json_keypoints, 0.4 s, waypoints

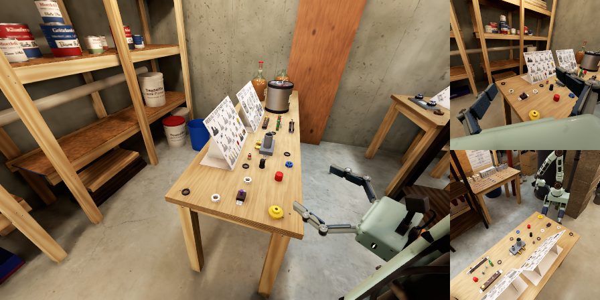R 315 -121 291, 86 50 -7, 50 -81 29, 138. Base. Camera 8 127 616, 83 -7 -56, -8 -100 0
{"arm": {"points": [211.9, -181.9, 299.6, 275.8, -57.1, 268.0, 354.8, -185.9, 314.4]}, "base": [0.0, 0.0, 0.000]}

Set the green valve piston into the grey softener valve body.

{"arm": {"points": [211.9, -181.6, 299.5, 275.8, -56.8, 267.9, 354.8, -185.5, 314.4]}, "base": [-2.1, -72.3, 0.091]}
